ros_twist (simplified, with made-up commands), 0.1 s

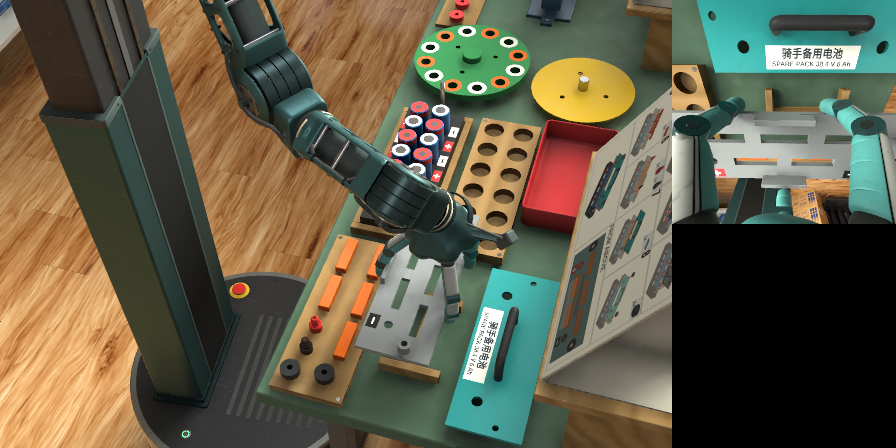R 451 -210 91, 0 0 -100, -60 -80 0, 117, tips 0 -60 155, 49 28 155, -74 43 150. Base. Camera 563 -1014 1114, -21 64 -74, 97 22 -8

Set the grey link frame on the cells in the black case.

twist: {linear: {x: -0.036, y: 0.150, z: 0.119}, angular: {x: 0.00, y: 0.00, z: 0.00}}
gripper: {position: 0.103}
thumb: {thumb_x: 0.000, thumb_y: 0.000, thumb_z: 0.000}
index: {index_x: 0.000, index_y: 0.000, index_z: 0.000}
middle: {middle_x: 0.000, middle_y: 0.000, middle_z: 0.000}
cmd_vel: {linear: {x: 0.000, y: 0.000}, angular: {z: 0.00}}
